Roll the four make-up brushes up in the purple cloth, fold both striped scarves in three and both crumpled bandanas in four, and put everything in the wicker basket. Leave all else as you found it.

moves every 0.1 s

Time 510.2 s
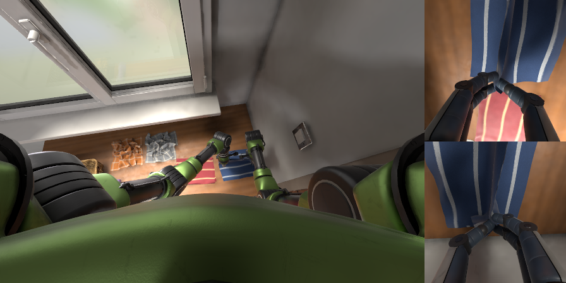C569 R560749324504599513469489594000t500492646i512503646m488502647e555656253 L517749320504599512512511401000t500510645i512497647m488498646e461653272 E500569

R496518519495500499500 L494519518496500500500
R496518518495500499500 L495519518495500500500
R497518518495500499500 L495518518495500499500
R498516517495501499500 L495517517495500499500
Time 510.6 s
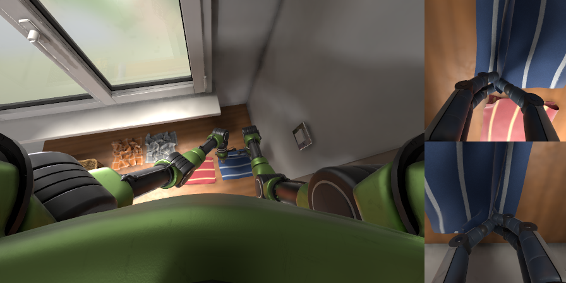C569 R559755330505600507469495595000t500492646i512503646m488502647e554655268 L516755326505600507512506401000t500509645i512497647m488498646e468648283 E500569

R498513514496500499500 L496514514496500499500
R498509510497500499500 L496508509497501500500e532459554
R499505505 L496503504e524467540
hold
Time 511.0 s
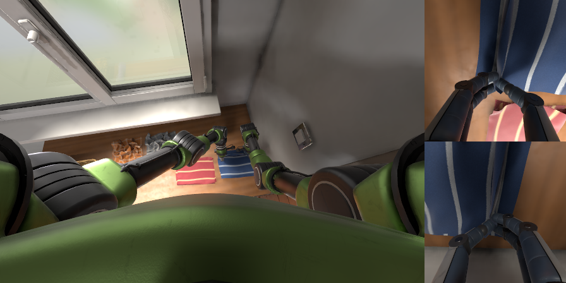C569 R558759334506600503469499595000t500492646i512503646m488502647e553653278 L515759329506600503512502401000t500509645i512497647m488498646e478637299 E500569

hold
hold
R500499499500500500500
hold
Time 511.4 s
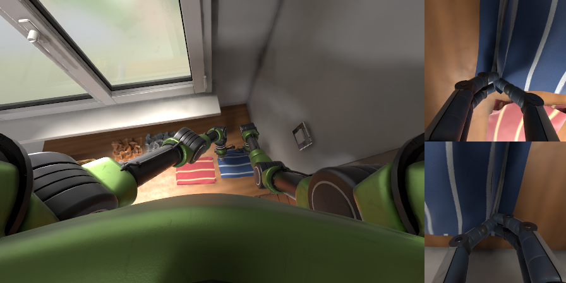C569 R558759334506600503469499595000t500492646i512503646m488502647e553653279 L515759330505600503511502401000t500509645i512497647m488498646e479635302 E500569

hold
R500499501501500500500t500520489i500490494m500486492 L497499501501500500500t500483491i500514492m500512493
R500499503503500500500t500503496i500504499m500502498 L497499504502500501500t500498497i500498497m500496498
R500499505504500500500t500484499i500521501m500516499 L497499506503500501500t500515501i500479500m500479501e493508493
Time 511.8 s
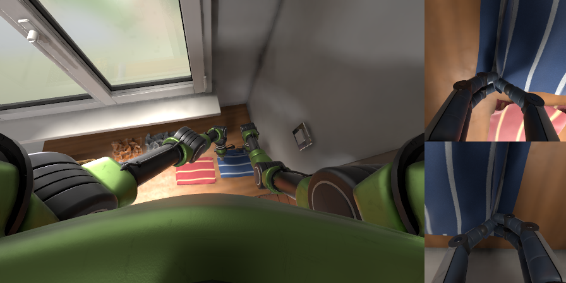C569 R558759335506600505469497595000t500491645i512506645m488504646e553653278 L515759331505600504512504401000t500509643i512495646m488495645e479634302 E500569

R500499506504500500500t500477500i500525501m500522500 L496498505503500501500t500522501i500474500m500477500e485519481
R499498506504500501500t500477501i500523501m500526501 L496498505504499500500t500522502i500476501m500476501e484519479
R498498506504500501500t500488500i500512500m500517501 L497497505504499500500t500511500i500487500m500487500e489513485
R498498506504499501500t500497500m500508500 L498498506504500500500i500495500e494506492
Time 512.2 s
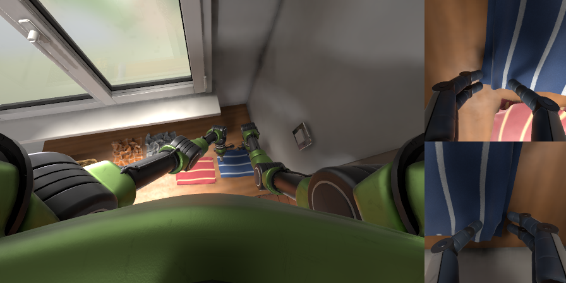C569 R558758338505599509469493595044t500468645i512530646m488529646e554653278 L514759333504600508512507401044t500531645i512470647m488471646e475640296 E500569

R498498507i500501500 L498498507504500501500i500499500e497504495
R498498507503500500500 L498498507504500501500e497503497
R498498508504500500500 L498498507504500501500
R498499508504500501500 L498499507504500501500
